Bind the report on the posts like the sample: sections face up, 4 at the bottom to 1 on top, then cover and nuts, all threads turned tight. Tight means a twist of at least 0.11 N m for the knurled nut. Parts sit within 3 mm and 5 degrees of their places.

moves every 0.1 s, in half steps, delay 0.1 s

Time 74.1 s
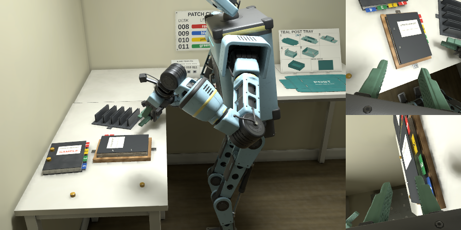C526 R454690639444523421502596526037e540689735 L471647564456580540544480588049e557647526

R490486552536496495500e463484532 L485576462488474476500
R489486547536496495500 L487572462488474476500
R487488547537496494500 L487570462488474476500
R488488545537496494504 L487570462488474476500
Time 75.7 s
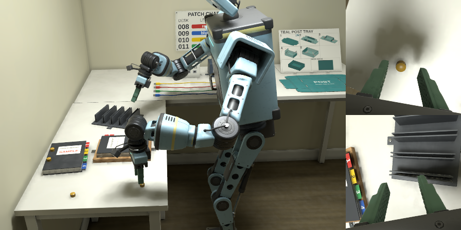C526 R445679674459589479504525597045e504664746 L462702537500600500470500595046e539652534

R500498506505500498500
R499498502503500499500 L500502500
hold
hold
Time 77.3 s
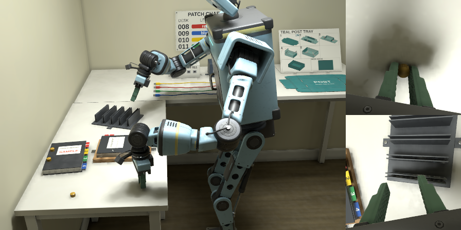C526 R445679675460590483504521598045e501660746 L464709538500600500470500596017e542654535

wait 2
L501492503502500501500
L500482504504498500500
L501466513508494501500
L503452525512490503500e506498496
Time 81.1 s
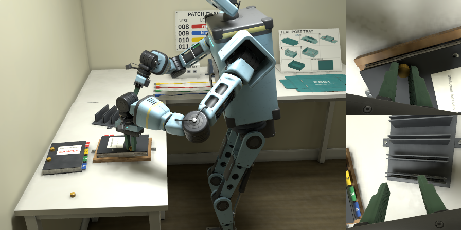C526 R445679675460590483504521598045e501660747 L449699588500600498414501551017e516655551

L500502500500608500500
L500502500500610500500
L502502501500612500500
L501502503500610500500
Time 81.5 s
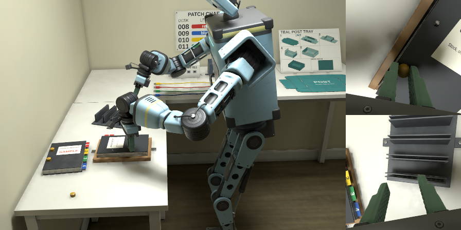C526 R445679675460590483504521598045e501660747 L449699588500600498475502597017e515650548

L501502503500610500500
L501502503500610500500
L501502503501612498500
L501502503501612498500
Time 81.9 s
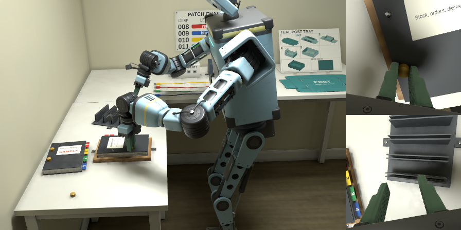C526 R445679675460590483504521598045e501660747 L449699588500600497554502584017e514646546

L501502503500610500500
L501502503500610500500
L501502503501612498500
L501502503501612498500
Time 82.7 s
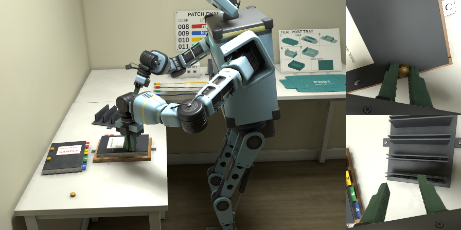C526 R445679675460590483504521598045e501660747 L449699588499600497580499440017e512640544

L503500503501610498500
L503500503501612498500
L503500503501612498500
L503500503501604498500
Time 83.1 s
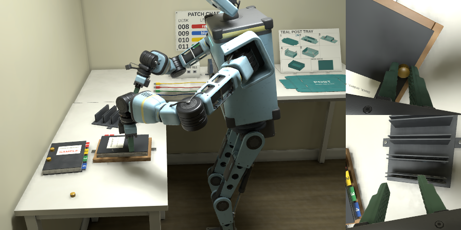C526 R445679675460590483504521598045e501660747 L449699588499600497511497401017e512637543

L503500503501566498500
hold
hold
hold
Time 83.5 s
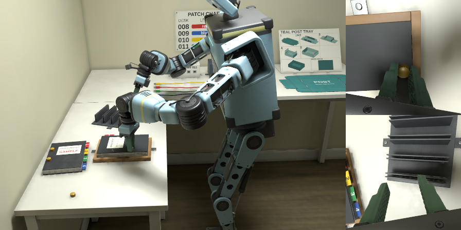C526 R445679675460590483504521598045e501660747 L449699588500600497472497404017e511635543

L503504503500500500513
L504508502
L501508498
L496504494
L494506493
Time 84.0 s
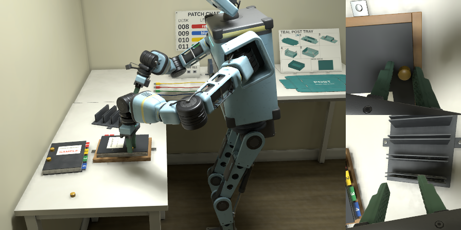C526 R445679675460590483504521598045e501660747 L450700588499600497472497404030e511636543

L494504493
L498498495
L499494497500492500500
L500494500500456500500
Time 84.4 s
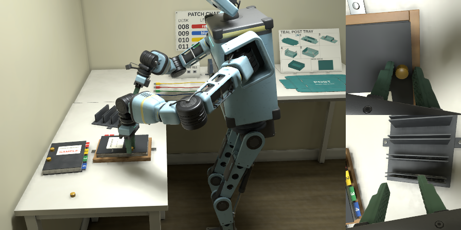C526 R445679675460590483504521598045e501660747 L449700587500600497472497404030e511636543

L500496500500420500500
L500500500500400500500
L500500500500396500500
L500500500500398500500
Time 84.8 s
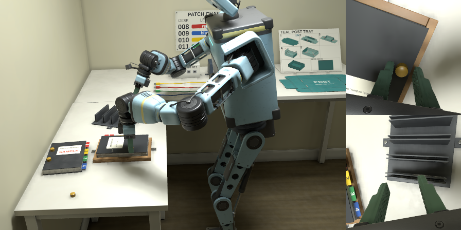C526 R445679675460590483504521598045e501660747 L449699587500600498521498402030e512637543

L500500500500398500500
L500500500500398500500
L500500500500396500500
L500502500500398500500
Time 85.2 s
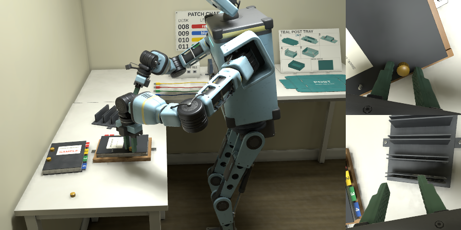C526 R445679675460590483504521598045e501660747 L449699587500600498582499443030e512639544

L500500500500398500500
L500500500500396500500
L500500500500398500500
L500500500500398500500
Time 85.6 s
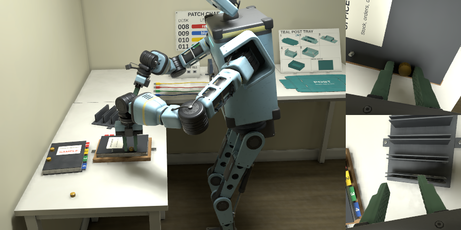C526 R445679675460590483504521598045e501660747 L449699587500600498599500516030e513642544

L500500500500396500500
L500502500498396499500
L498500499498398499500
L500500500500398500500
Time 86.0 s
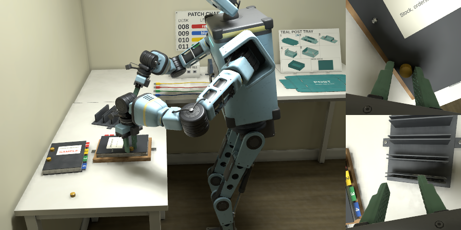C526 R445679675460590483504521598045e501660747 L449699587500600498560502580030e514645545

L501500498499398502500
L501502498500396500500e507524509
L500500500500398500500
L500502500500398500500
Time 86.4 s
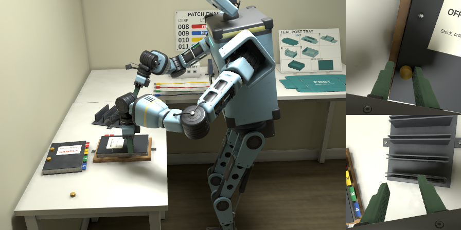C526 R445679675460590483504521598045e501660747 L449699587500600498489502599030e515648547

L499500502499404502470
L502500501500440500500
L503500503500486500500
L506500502498542499500
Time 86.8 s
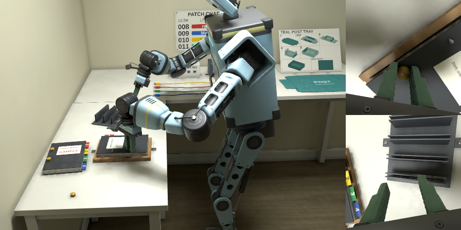C526 R445679675460590483504521598045e501660747 L449699587499600498432501573017e516652549

L506500502498584499500
R502500501 L506500502499604497500
L506500500499608497500
L506500500499608497500
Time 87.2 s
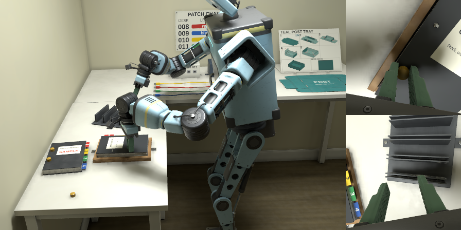C526 R445679675460590483504521598045e501660747 L449699588499600497474502596017e515649548

L507500499499608497500
L507500499499610497500
L506500496499608497500
L506500496499608497500
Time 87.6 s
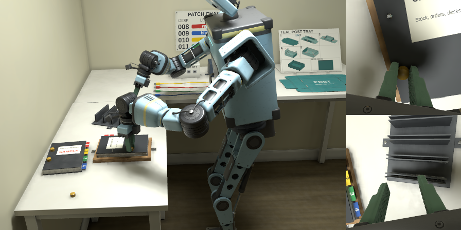C526 R445679675460590483504521598045e501660747 L449699588499600498550502587017e514646546

L506500496499608497500
L504500495498608499500
L504500495498608499500
L503500493498608499500
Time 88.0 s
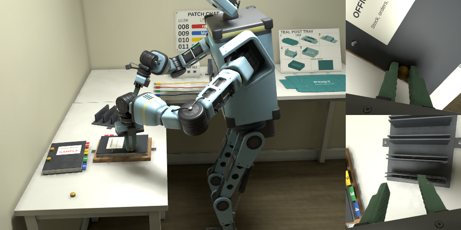C526 R445679675460590483504521598045e501660747 L449699588499600498596501527017e513642545

L500500494498608499500
L500500494498608499500
L500500496500608500500
L498500495500608500500
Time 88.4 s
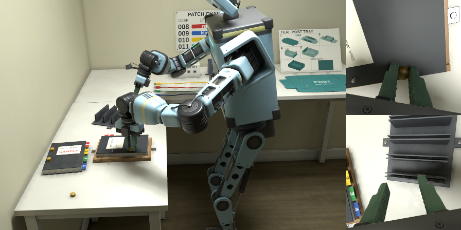C526 R445679675460590483504521598045e501660747 L450699588500600498587499451017e512640544

L497500497500608500500
L497500497499608502500
L496500498499608502500
L498498499500608500500
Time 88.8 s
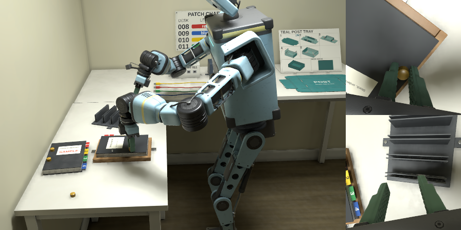C526 R445679675460590483504521598045e501660747 L450699588500600498527498404017e512637543

L497498501500600500500
L497498501500566500500
hold
hold
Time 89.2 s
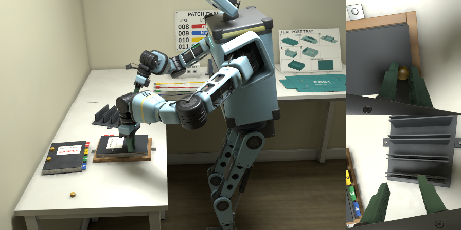C526 R445679675460590483504521598045e501660747 L450699587500600497463498407017e511635543

hold
L497498503500458500510
L497498503499414502500
L500500500499396502500
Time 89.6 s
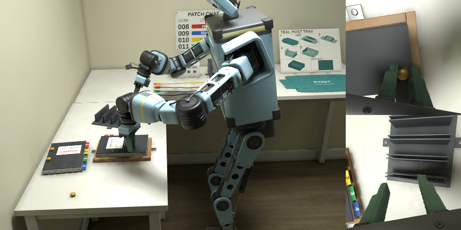C526 R445679675460590483504521598045e501660747 L449699587500600497473498404024e511635543

L503502499500396500500
L501502498500396500500
L498500499500394500500
L500500500500394500500
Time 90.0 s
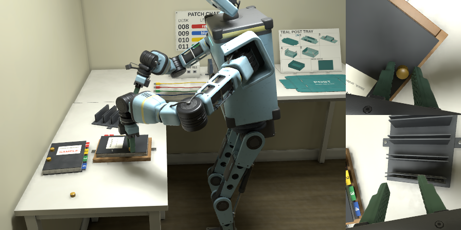C526 R445679675460590483504521598045e501660747 L449699587500600497547498412027e512638543

L500500500500394500500
L500500500500394500500
L500500500500394500500
L500500500499394502500
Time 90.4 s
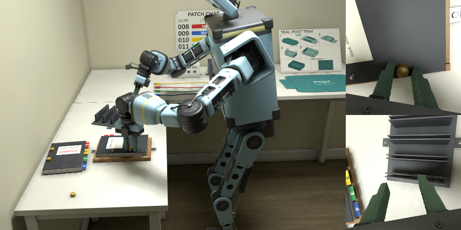C526 R445679675460590483504521598045e501660747 L449699587500600498596499472027e513640544

L500500500499394502500
L500500500500394500500
L500500500500394500500
L500502500500394500500
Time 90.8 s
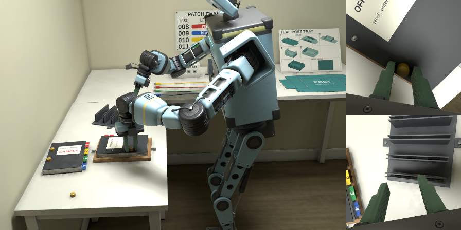C526 R445679675460590483504521598045e501660747 L449699587500600498588501548027e513643545

L500500500500394500500
L500500500500396500500
L500500500500396500500
L500500500500394500500
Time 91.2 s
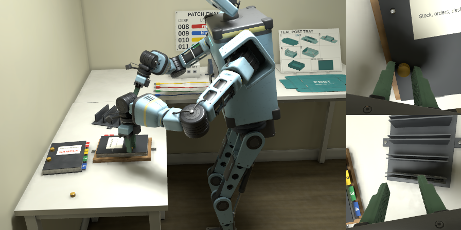C526 R445679675460590483504521598045e501660747 L449699587500600498528502596027e514646546

L500500500500394500500e505524513
L501500498498396499500
L500500500500394500500
L498500499499394502500
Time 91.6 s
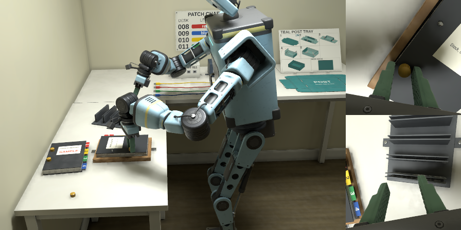C526 R445679675460590483504521598045e501660747 L449699588500600498453502588027e515651548

L500500500500402500473
L500500500500438500500
L501500498498484499500
L501500498498542499500
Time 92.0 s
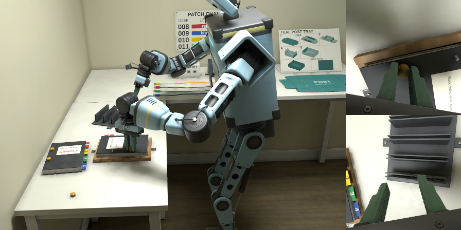C526 R445679675460590483504521598045e501660747 L449699588500600498409501541018e516654550

L501500498500584500500
L501500498500604500500
L500500500500606500500
L500500500500606500500
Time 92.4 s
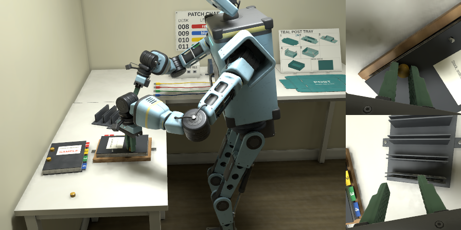C526 R445679675460590483504521598045e501660747 L449699588500600498439502579017e516651548

L500500500500606500500
L500500500498606499500
L500500500498606499500
L500500500500606500500
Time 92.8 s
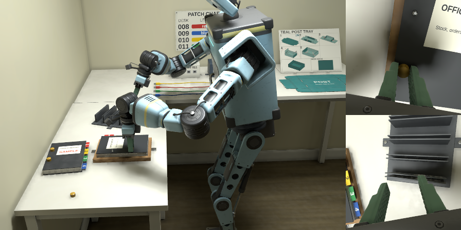C526 R445679675460590483504521598045e501660747 L449699588500600498513502599017e514647546

L500500500500606500500
L500500500500606500500
L500500500501606498500
L502500501501606498500
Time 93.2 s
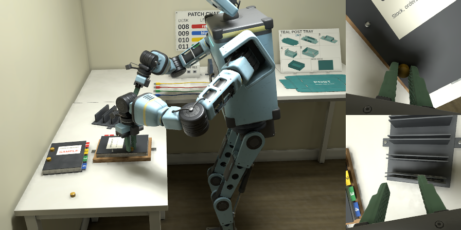C526 R445679675460590483504521598045e501660747 L449699587500600497580502561017e514643545

L502500501500606500500
L502500501500606500500
L500500500500606500500
L500500500500606500500
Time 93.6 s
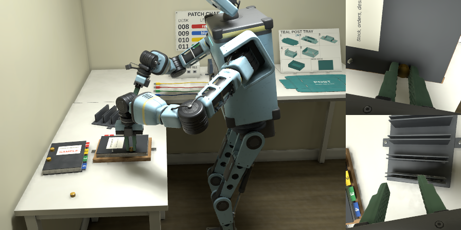C526 R445679675460590483504521598045e501660747 L449699587500600497599500487017e513640544

L500500500500606500500
L502500501501606498500
L502500501501606498500
L502500501500606500500
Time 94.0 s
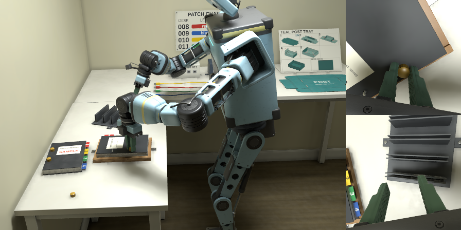C526 R445679675460590483504521598045e501660747 L449699587500600498561498420017e512638543

L502500501500606500500
L501500503500606500500
L501500503500598500500
L501500503500562500500
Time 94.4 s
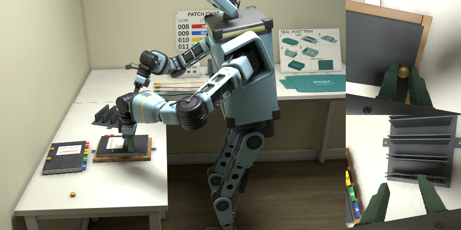C526 R445679675460590483504521598045e501660747 L449699587500600497487497401017e512636543

hold
L501500503500504500500
hold
hold
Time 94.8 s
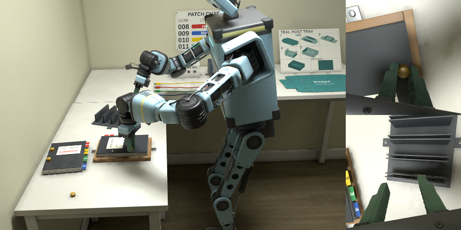C526 R445679675460590483504521598045e501660747 L449699587500600497460498408017e511635543

L501500503500456500510
L501500503500412500500
L500500500500394500500
L498498499500392500500
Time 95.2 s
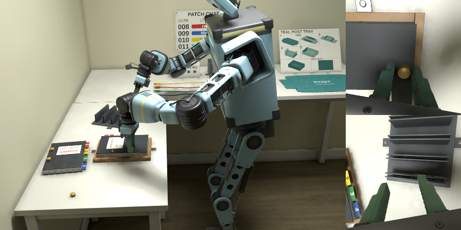C526 R445679675460590483504521598045e501660747 L449699588500600497489497401027e511636543

L499500497500394500500
L500500500500394500500
L500500500500394500500
L500500500500394500500
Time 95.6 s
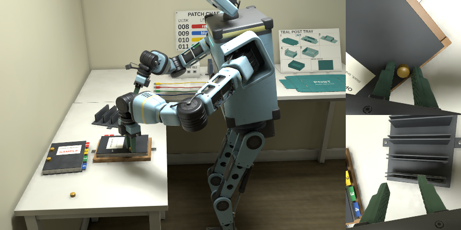C526 R445679675460590483504521598045e501660747 L449699587500600497563498422027e512638543

L500500500500394500500
L500502500500394500500
L500500500500394500500
L500500500500394500500
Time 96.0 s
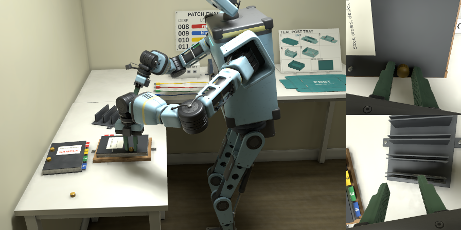C526 R445679675460590483504521598045e501660747 L449699587500600498599500490027e513641544

L500500500500394500500
L500500500500394500500
L501500498500396500500
L498500499498394499500
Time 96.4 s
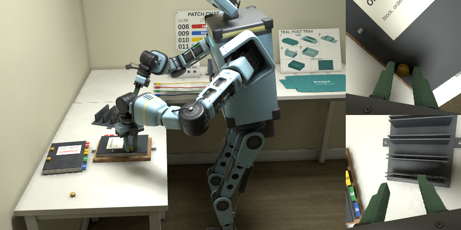C526 R445679675460590483504521598045e501660747 L449699588500600498578501563027e514643545

L500500500498394499500
L500500500499394502500
L501500498499394502500
L500502500500394500500e506524511
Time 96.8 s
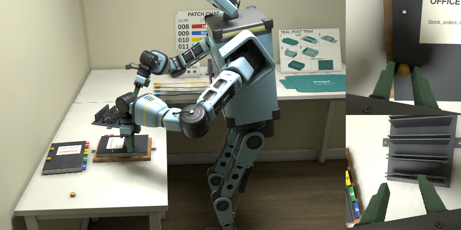C526 R445679675460590483504521598045e501660747 L449699587500600497510503599027e514647546

L500500500500394500500
L500500500500394500500
L500500500500394500500
L500502500500402500473
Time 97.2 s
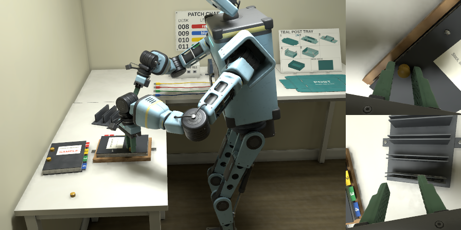C526 R445679675460590483504521598045e501660747 L449699587500600498437502577027e516651548

L500502500500438500500
L500500500500486500500
L500500500498542499500
L500500500498584499500
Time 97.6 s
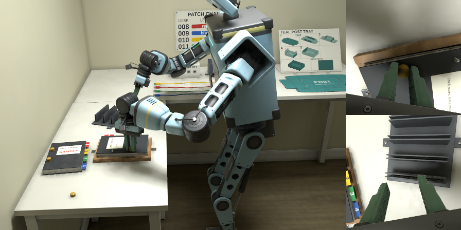C526 R445679675460590483504521598045e501660747 L449699588500600498409501542018e516654550

L500500500500602500500
L500500500500606500500
L502500501501606498500
L502498501501606498500
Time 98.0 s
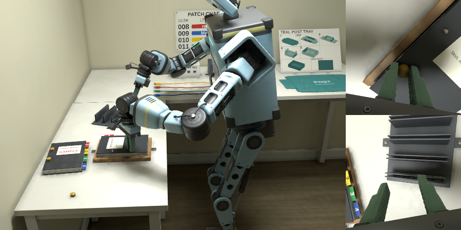C526 R445679675460590483504521598045e501660747 L449699588500600497457502590017e515650548

L502498501500606500500
L502498501500604500500
L503498499500604500500
L503498499500606500500
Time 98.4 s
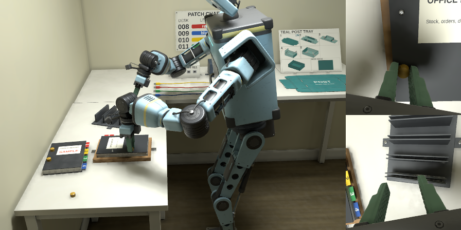C526 R445679675460590483504521598045e501660747 L449699588500600498533502594017e514646546

L503498499500606500500
L502498501500606500500
L500498500498606499500
L501498498498606499500
